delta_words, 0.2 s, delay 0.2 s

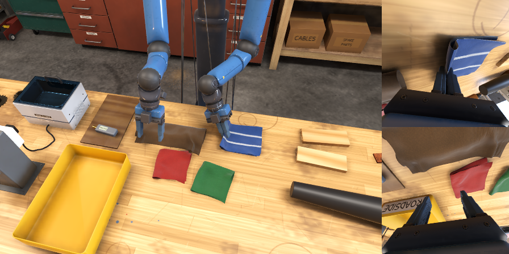R -184 804 609, -10 94 -33, 97 1 -26, 70. L 106 893 671, 32 84 -44, 87 -45 -22, 7. Camera 1799, -3 78 62, 100 4 0

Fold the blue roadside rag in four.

R right 0 L left 1 up 2 near 1 tipaway 1 tipleft 2 open 15
